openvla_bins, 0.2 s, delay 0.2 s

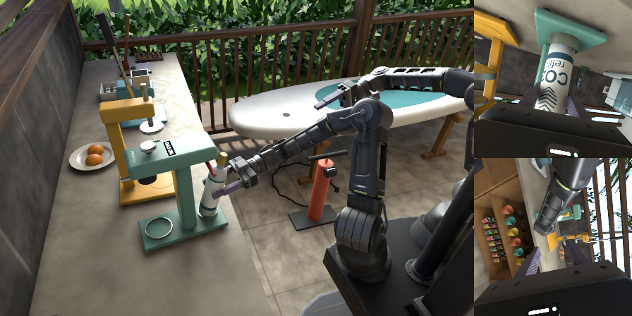R 291 -154 1119, -87 50 -7, -31 -65 -69, 60. L -83 98 1030, -86 41 -30, 50 57 -66, 57. Camera 856, 0 -78 -62

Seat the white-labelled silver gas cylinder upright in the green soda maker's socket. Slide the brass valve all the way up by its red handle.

128 128 128 128 128 128 140 123 131 127 134 136 118 57
